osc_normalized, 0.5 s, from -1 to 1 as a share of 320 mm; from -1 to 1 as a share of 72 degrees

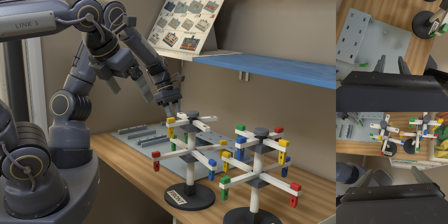R 308 -135 405, 38 41 -83, 73 -68 0, 110. L 426 377 180, 35 -28 -89, -63 -77 0, 36. Base. Camera 405 -973 597, -1 96 -28, 100 1 2

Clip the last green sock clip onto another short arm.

[0.001, 0.002, 0.000, 0.000, 0.000, 0.000, -1.00, 0.128, 0.312, -0.139, 0.000, 0.000, 0.000, 0.35, 0.000, 0.000, 0.000]
